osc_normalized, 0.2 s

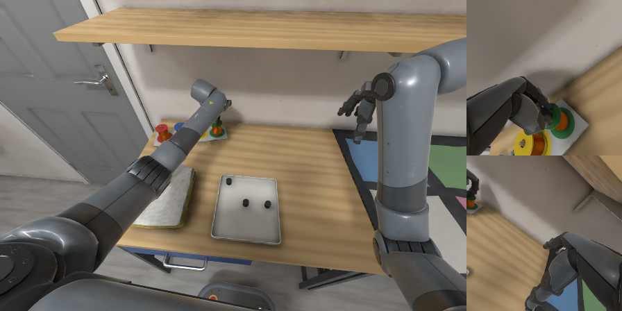R 555 -252 1093, 0 0 -100, 100 0 0, 96, tips 17 -13 122, 29 106 123, 6 107 125, -18 107 121. L 778 190 895, 1 0 -100, -100 -7 -1, 12, tips 16 -31 123, 25 -60 125, 6 -60 124, -14 -43 56. Base. Head 9 49. Camera 125 11 1401, 65 10 -75, 15 -99 0

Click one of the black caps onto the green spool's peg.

[0.000, 0.000, 0.000, 0.000, 0.000, 0.000, -1.00, 0.000, 0.000, 0.000, 0.000, 0.000, 0.000, 0.000, 0.000, 0.000, 0.000, 0.000, 0.000, -0.006, 0.001, 0.039, 0.000, 0.000, 0.000, 0.99, 0.000, 0.000, 0.000, 0.000, 0.000, 0.000, 0.000, 0.000, 0.000, 0.000, 0.000, 0.000, 0.000, 0.000, 0.000, 0.000, 0.000]
